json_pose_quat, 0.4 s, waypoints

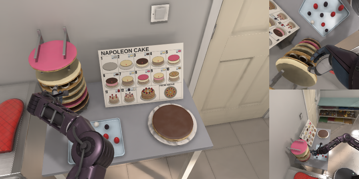R 689 5 1057, 97 22 -14, -13 -3 -99, 19, tips 13 24 104, 20 55 106, 5 55 105, -8 34 55, -18 32 50. Base. Camera 140 -344 1721, 65 4 -76, 5 -100 -1
{"arm": {"position": [0.689, 0.005, 1.057], "rotation": [0.513, -0.590, 0.469, -0.410], "gripper": 0.019, "thumb": [0.013, 0.024, 0.104], "index": [0.020, 0.055, 0.106], "middle": [0.005, 0.055, 0.105], "ring": [-0.008, 0.034, 0.055], "little": [-0.018, 0.032, 0.050]}, "base": [0.000, 0.000, 0.000]}

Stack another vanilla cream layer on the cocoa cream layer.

{"arm": {"position": [0.729, 0.015, 1.056], "thumb": [0.013, 0.024, 0.105], "middle": [0.005, 0.056, 0.105], "little": [-0.017, 0.032, 0.050]}}
